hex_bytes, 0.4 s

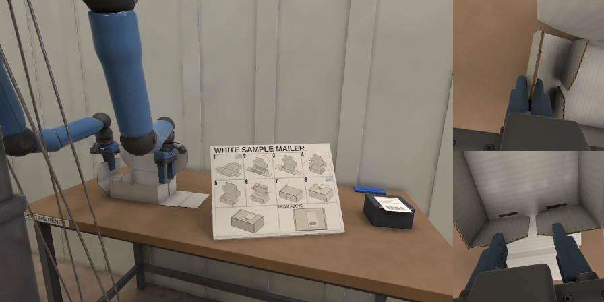R -255 358 1063, -1 100 -3, 30 4 95, 56. L -528 333 1156, -4 96 28, 95 13 -29, 6. Base. Camera 1296, 0 22 98, 100 1 0

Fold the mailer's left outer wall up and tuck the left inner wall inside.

8008008008008008006678068467DD814801803FFF800800800
